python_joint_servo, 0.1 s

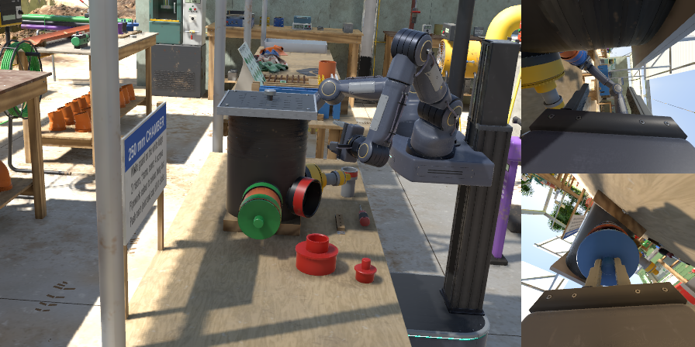R joints 20 92 4 40 59 89 6, 602 -75 776, 0 100 0, -77 0 -64, 23. L joints 42 37 -11 111 65 91 -82, 395 274 955, 45 -89 0, -15 -8 99, 69. Torso joints 496. Base. Camera 528 2190 1420, 5 -95 -30, -100 -6 4
right.servo_j([0.352, 1.608, 0.072, 0.691, 1.024, 1.546, 0.099])
right.gripper.move(0.023)
left.servo_j([0.737, 0.645, -0.193, 1.941, 1.138, 1.594, -1.436])
left.gripper.move(0.069)
torso.move(0.496)
base.move(0.000, 0.000, 0.000)

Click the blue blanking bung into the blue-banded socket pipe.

right.servo_j([0.338, 1.624, 0.080, 0.674, 1.029, 1.536, 0.107])
right.gripper.move(0.000)
